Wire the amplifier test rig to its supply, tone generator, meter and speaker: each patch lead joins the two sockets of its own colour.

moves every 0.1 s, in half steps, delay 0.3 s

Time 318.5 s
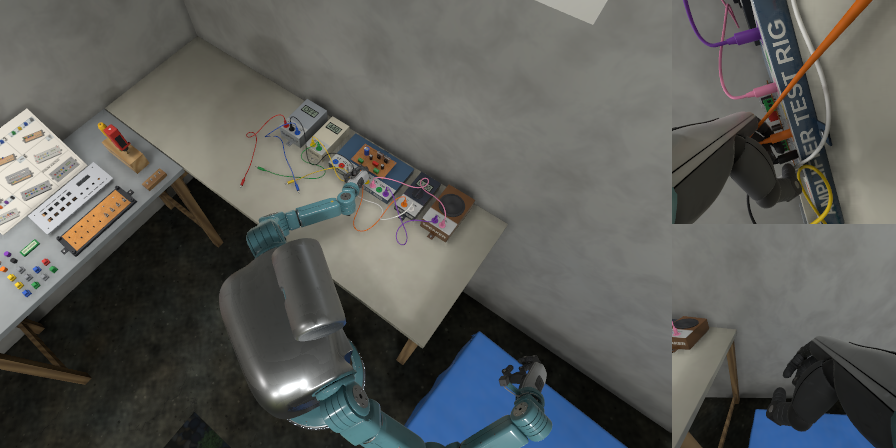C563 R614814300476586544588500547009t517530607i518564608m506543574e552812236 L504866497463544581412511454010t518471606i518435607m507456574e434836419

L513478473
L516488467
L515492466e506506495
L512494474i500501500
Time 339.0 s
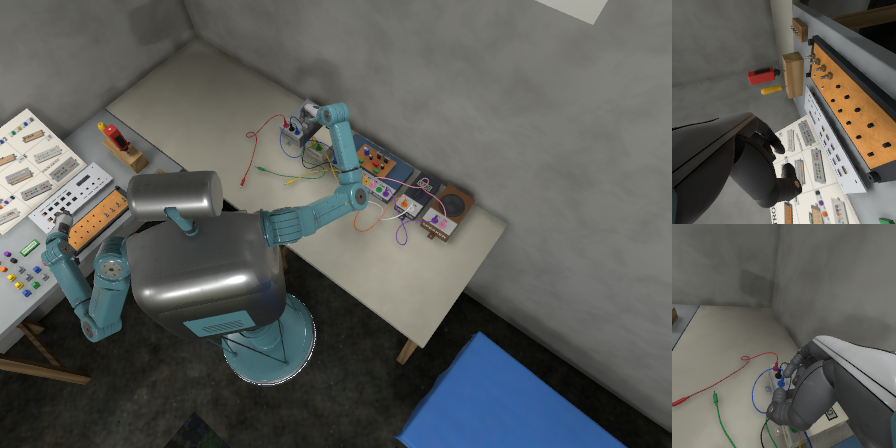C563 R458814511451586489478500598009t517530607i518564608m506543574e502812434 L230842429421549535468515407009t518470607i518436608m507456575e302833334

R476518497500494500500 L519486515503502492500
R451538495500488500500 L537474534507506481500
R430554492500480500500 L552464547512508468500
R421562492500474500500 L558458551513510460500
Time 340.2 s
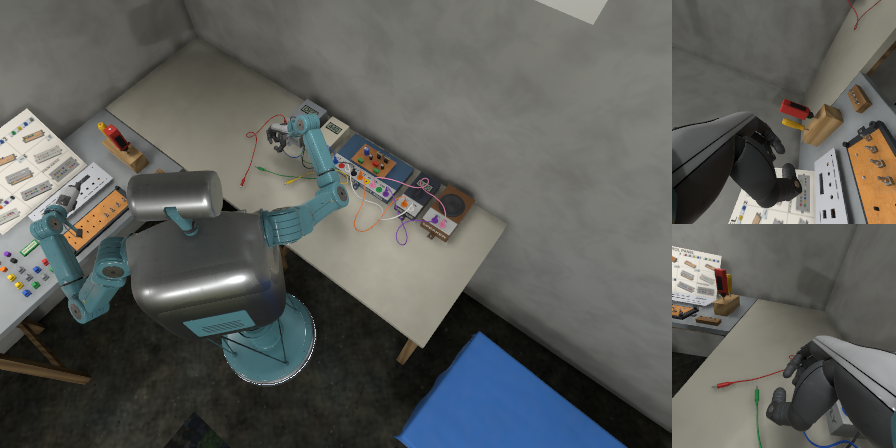C563 R422841506461586468436500577009t517530607i518564608m506543574e482822441 L255827450474585546475540412009t518470607i518436608m507456575e286829351

R414564490502464499500 L544466547475496450500
R417566487502466499500 L545468548475492453500
R425568484500472500500 L546466550473488454500
R435568480501478502500 L548468549473484457500
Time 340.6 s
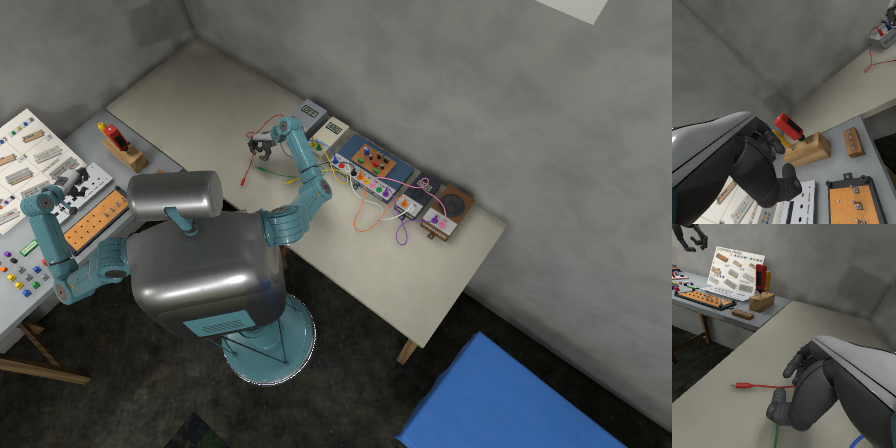C563 R405855504472586458418500557009t517530607i518564608m506543574e467822447 L266820459508595532488533406009t518470607i518436608m507456575e276820365

R456562477503486500500 L552468550473482460500
R478554474502492499500 L553474552476482463500
R493532482500496500500 L548494546481482469500
R499512493 L537514537486484478500
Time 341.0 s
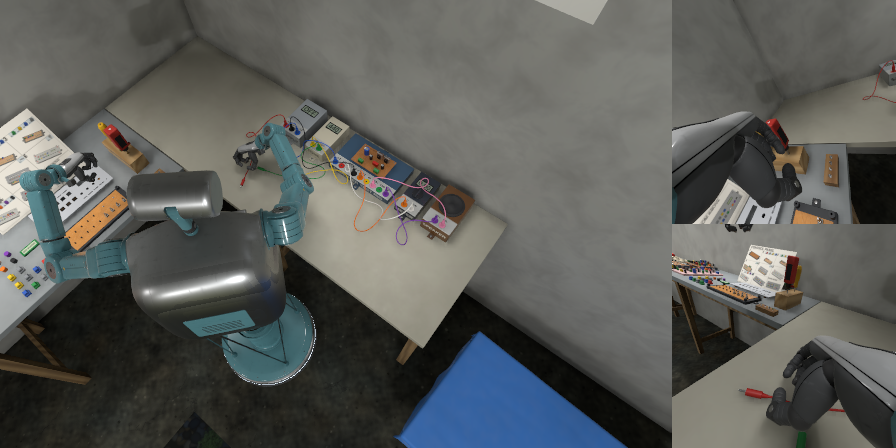C563 R391869499479586454409500542009t517530607i518564608m506543574e453821449 L277813469535593515506513401009t518470607i518436608m507456575e272812379

R500500500 L521516521492490488500
hold
hold
hold
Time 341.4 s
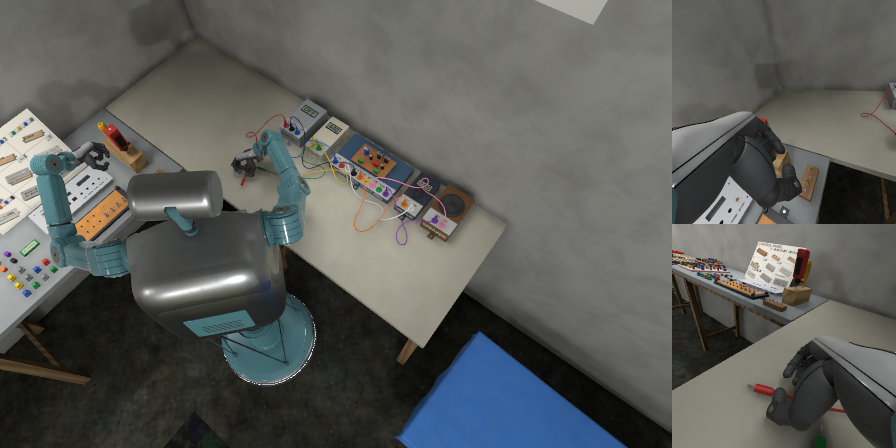C563 R390873497480586454408500540009t517530607i518564608m506543574e452822448 L285814476549587509518500402009t518470607i518436608m507456575e274812388

hold
hold
R501498502
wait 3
R498514486
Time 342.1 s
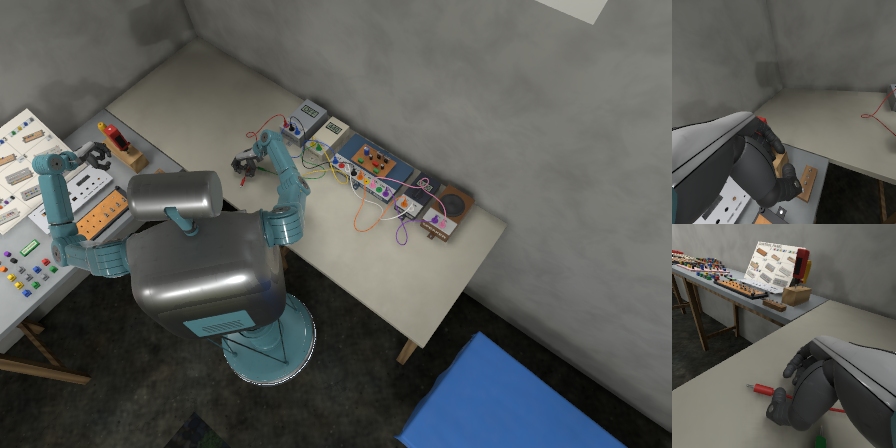C563 R390873497480587454408500540009t517530607i518564608m506543574e452822448 L286814476549587509518500402009t518470607i518436608m507456575e274812388

R495526476
R495532476
R497528484
R498526491
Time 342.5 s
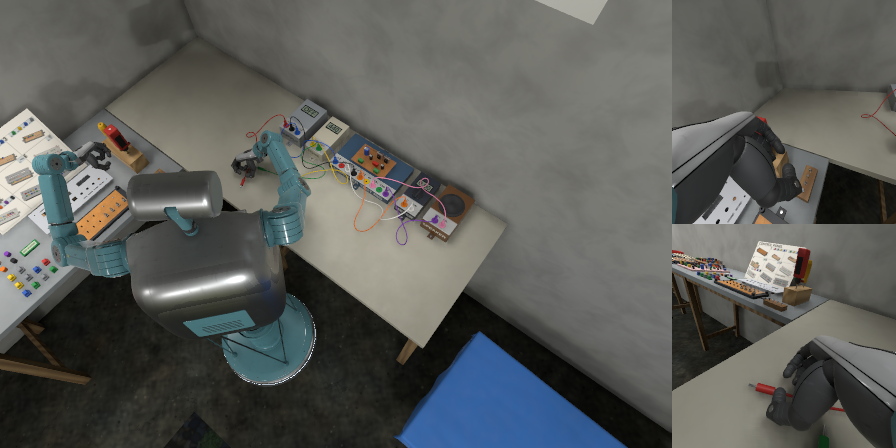C563 R390875495480586454408500540009t517530607i518564608m506543574e452823447 L285814476549587509518500402009t518470607i518436608m507456575e274812388

R500518497
R500510500
hold
Ri500499500
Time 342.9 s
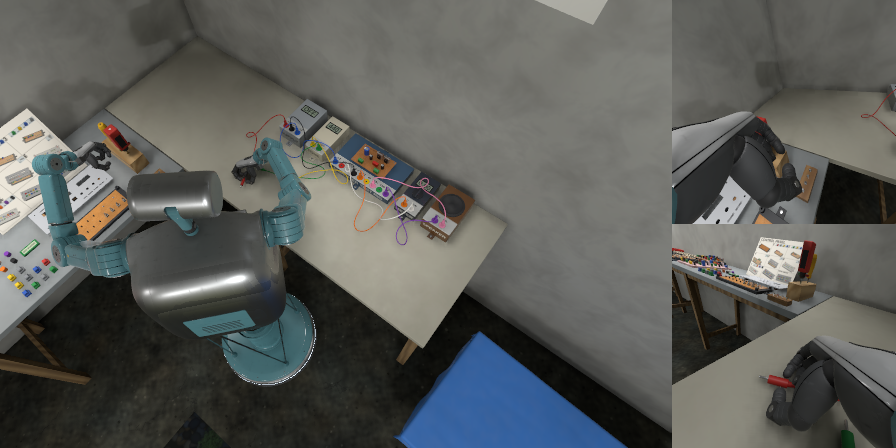C563 R390880493480586454408500540009t518530606i518564608m506543574e452826445 L286814476549587509518500402009t518470607i518436608m507456575e274812388

Rt499503499i500496499m500500498
Rt500507497i501493497m500500497
Rt500507497i501493497m500500497
Rt500505499i501496499m500500497
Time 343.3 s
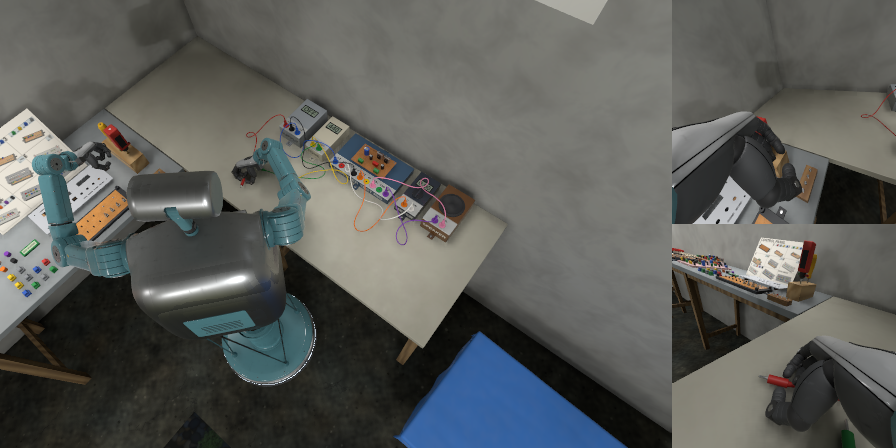C563 R390880493480587454408500540009t518530606i518564607m506543574e452826445 L286814476549587509518500402009t518470607i518436608m507456575e274812388

Rt499501501i500499501m500500497
R499500498t499500501i500500501m500500497
R499496498t499500501i500499501m500500497
R502492499t500501500i500498500m500500497
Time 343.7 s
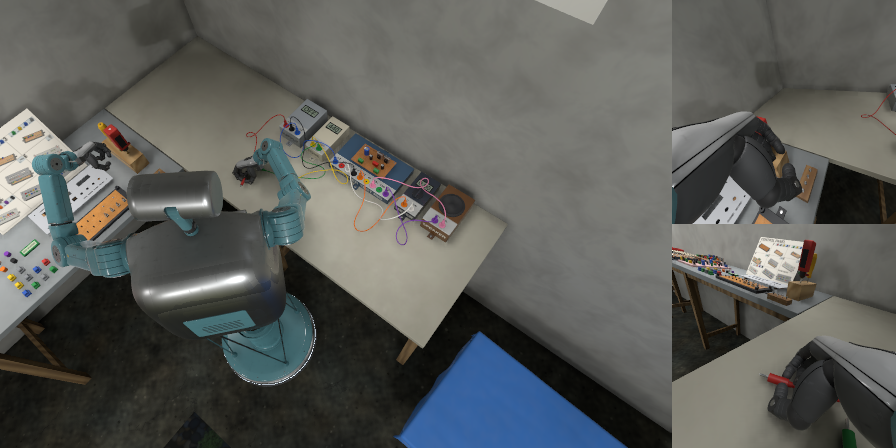C563 R390881493480587454408500540000t519535604i519559605m506543569e452826445 L286814476549587509518500402009t518470607i518436608m507456575e274812388

R502486499t500501500i500499500m500501498
R500480500i500499500
R500476500m500501501
R500470500m500500502
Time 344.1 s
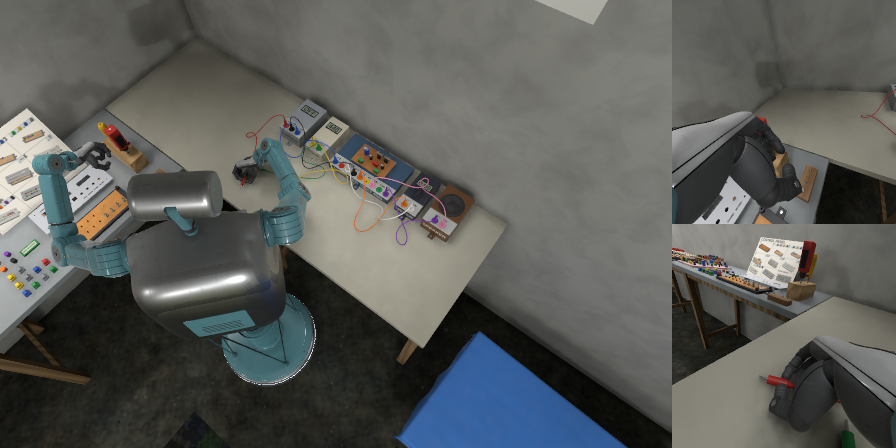C563 R390880492480587454408500540001t518535605i519558607m506543566e452826444 L286814476549587509518500402009t518470607i518436608m507456575e274812388

R500466500
R500476500
R500490500
Rm500500501
